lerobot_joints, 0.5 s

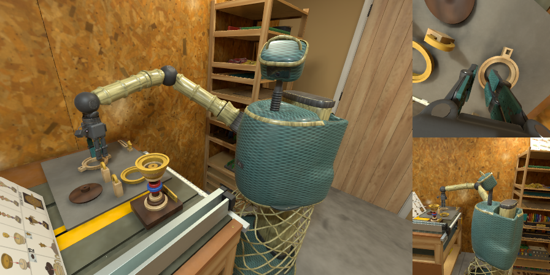R joints 126 32 54 86 -58 -79 1, 832 -190 969, -1 0 -100, 64 -77 -1, 27. Torso joints 474. Base. Camera 658 668 1401, -34 -84 -41, -93 36 4
{"j1.pos": 126.0, "j2.pos": 32.4, "j3.pos": 53.8, "j4.pos": 85.7, "j5.pos": -58.4, "j6.pos": -79.4, "j7.pos": 0.7, "grip.pos": 24, "t1.pos": 474.0, "forward.pos": 0.0, "left.pos": 0.0, "turn_left.pos": 0.0}

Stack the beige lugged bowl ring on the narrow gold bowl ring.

{"j1.pos": 125.8, "j2.pos": 32.5, "j3.pos": 53.5, "j4.pos": 86.1, "j5.pos": -58.8, "j6.pos": -78.5, "j7.pos": 1.0, "grip.pos": 24, "t1.pos": 474.1, "forward.pos": 0.0, "left.pos": 0.0, "turn_left.pos": 0.0}
